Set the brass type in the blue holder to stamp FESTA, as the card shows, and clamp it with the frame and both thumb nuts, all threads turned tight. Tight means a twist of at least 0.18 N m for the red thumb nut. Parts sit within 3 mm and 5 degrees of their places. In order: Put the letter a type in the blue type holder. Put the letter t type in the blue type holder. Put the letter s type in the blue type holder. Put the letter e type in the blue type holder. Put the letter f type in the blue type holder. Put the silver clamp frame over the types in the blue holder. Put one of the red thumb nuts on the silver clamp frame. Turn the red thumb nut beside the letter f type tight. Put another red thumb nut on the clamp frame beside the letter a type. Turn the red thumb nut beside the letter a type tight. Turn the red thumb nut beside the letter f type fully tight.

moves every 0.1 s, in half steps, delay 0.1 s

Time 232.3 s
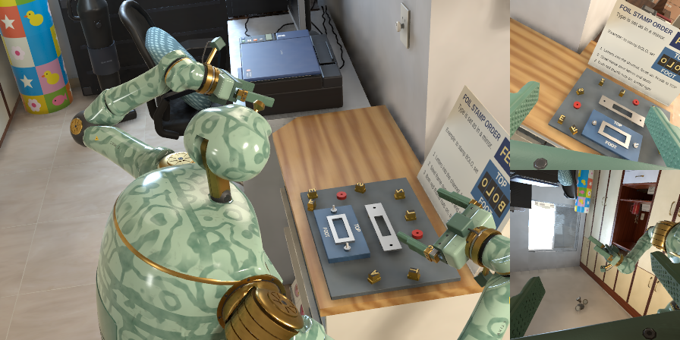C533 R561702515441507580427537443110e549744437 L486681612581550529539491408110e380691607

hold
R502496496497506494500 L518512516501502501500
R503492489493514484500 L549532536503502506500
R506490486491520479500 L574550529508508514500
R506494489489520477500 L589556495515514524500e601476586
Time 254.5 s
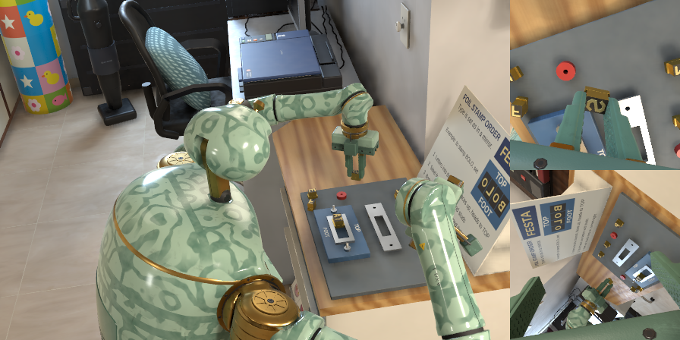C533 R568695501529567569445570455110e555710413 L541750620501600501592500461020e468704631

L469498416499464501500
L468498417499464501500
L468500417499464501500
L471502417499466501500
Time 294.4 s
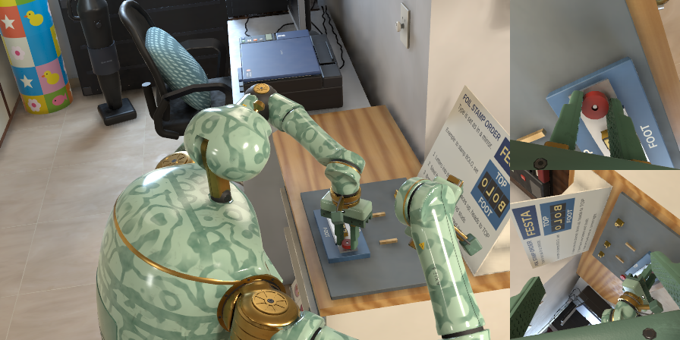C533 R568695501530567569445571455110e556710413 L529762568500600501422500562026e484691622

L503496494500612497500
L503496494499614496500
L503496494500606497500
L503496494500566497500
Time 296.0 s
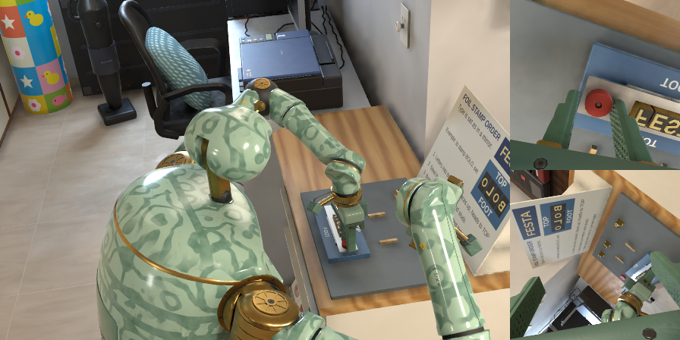C533 R568695501530567569445570455110e556710413 L530762567501600501470500596033e484686621

L499500499499388501500
L500498500499388501500
L499498499499388501500
L497500500500388500500
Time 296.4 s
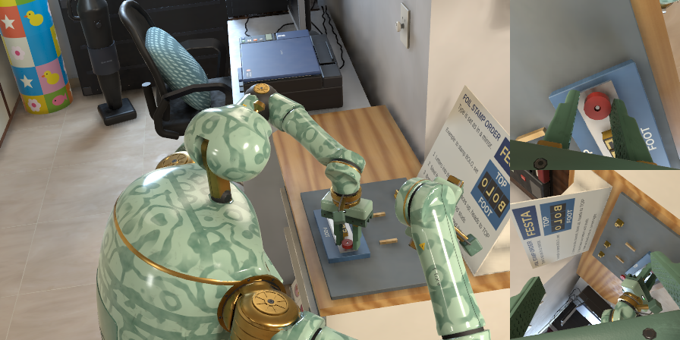C533 R568695501530567569445571455110e556710413 L530762567501600501409501542033e484691622

L499500501500388500500
L499500501499388501500
L500498500499388501500
L499500499500388500500
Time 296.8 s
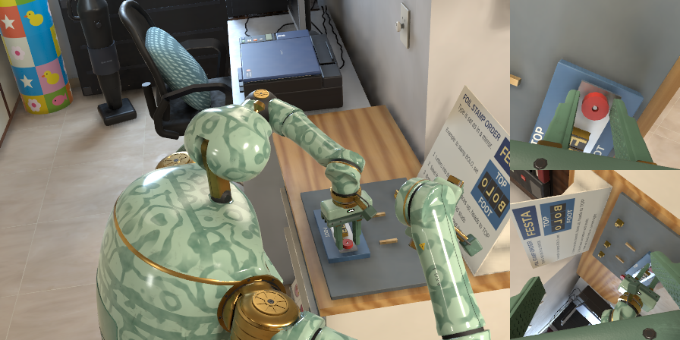C533 R568695501530567569445571455110e556710413 L530762567501600500408501460033e483695623

L499500499500388500500
L499498501500388500500
L499498501500388500500
L497500500499388501500
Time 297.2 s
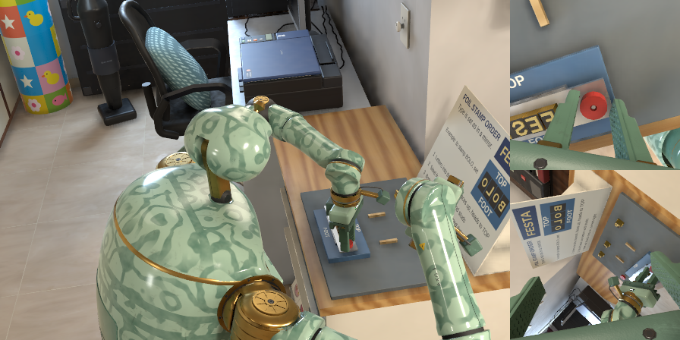C533 R568695501530567569445571455110e556710413 L530762567501600501468501405033e483700624

L497500500499388501500
L500500500500388500500
L500500500500388500500
L500500500500390500500
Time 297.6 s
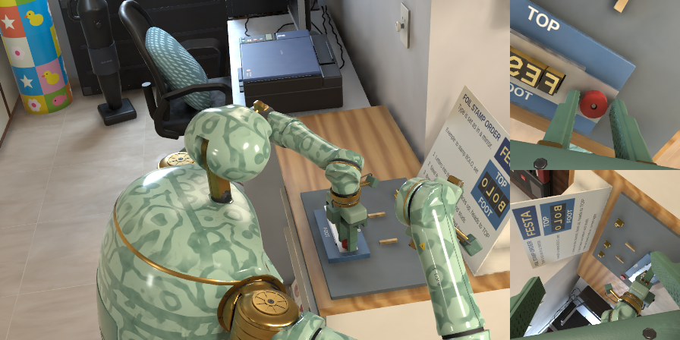C533 R568695501530567569445571455110e556710413 L530762567502600501549500413033e482706624

L499500501500390500500
L497500500500388500500
L497500500499388501500
L500500500499388501500
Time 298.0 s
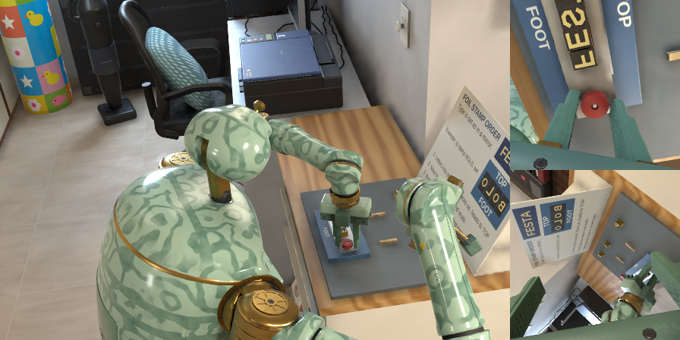C533 R568695501530567569445571455110e556710413 L530762567502600501597498478033e482712624

L500500500500388500500
L499498499500388500500
L497498500500390500500
L499500501500396500500
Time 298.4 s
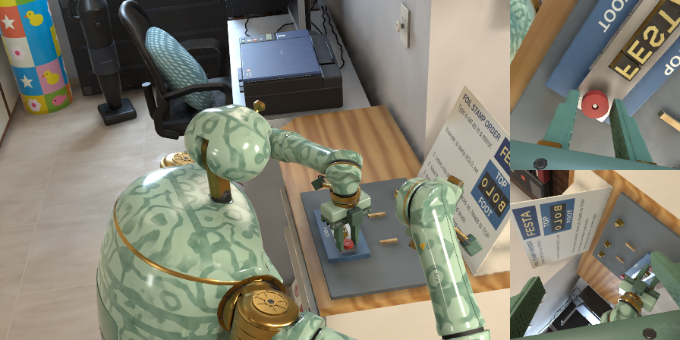C533 R568695501530567569445571455110e556710413 L530762567502600500582498558033e481718622

L500500500500434500500
hold
hold
L497500500500500500467
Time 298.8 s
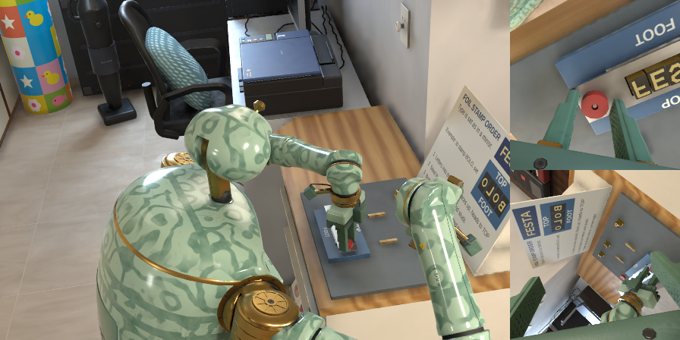C533 R568695501530567569445571455110e556710413 L530762567502600501553499585033e481722621

hold
hold
hold
L500500500500508500500
L500500500500548500500
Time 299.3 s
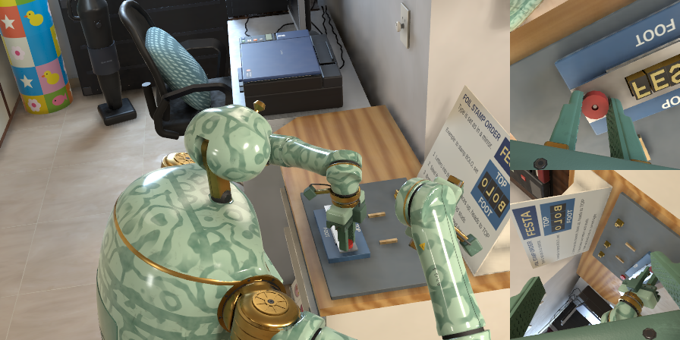C533 R568695501530567569445571455110e556710413 L530762567502600501553499585026e481722621

L500500500500590500500
L499498499500608500500
L499498499500610500500
L499498499501612499500
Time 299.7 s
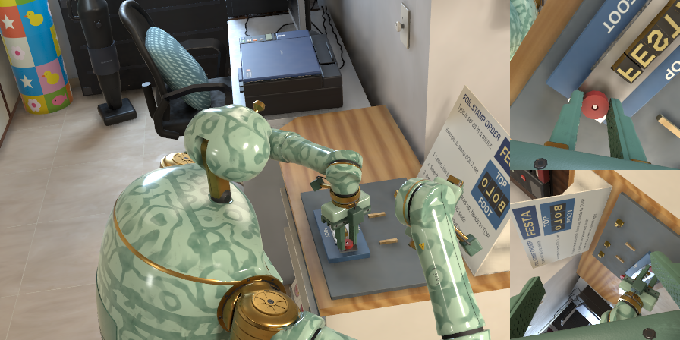C533 R568695501530567569445571455110e556710413 L530762567502600500589499545026e481718623

L499498499501612499500
L500498497501612499500
L500498497501612499500
L500498497501612499500
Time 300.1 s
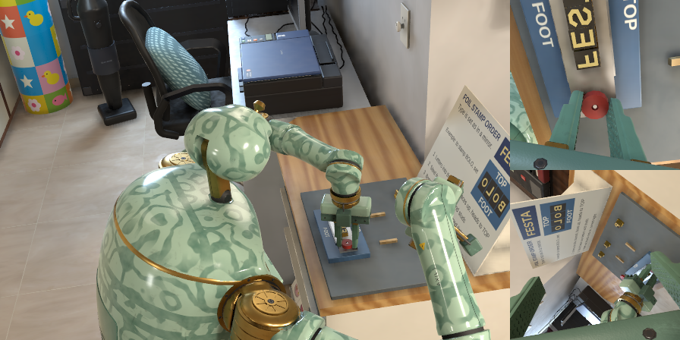C533 R568695501530567569445571455110e556710413 L529762567501600500593499464026e482711624

L500498497501612499500
L500498497500612500500
L500498497500612500500
L500498497500612497500
